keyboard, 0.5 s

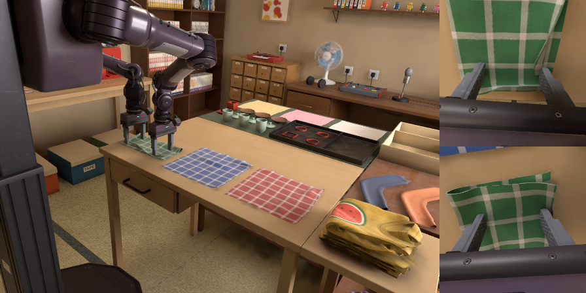R -200 538 1188, -1 100 -1, -62 -1 -79, 73. L -336 537 1288, -1 100 -2, -62 -2 -79, 74. Base. Camera 1332, 2 39 92, 100 -6 0

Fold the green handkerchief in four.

R> a5 s7 z14 L> a5 s6 z15
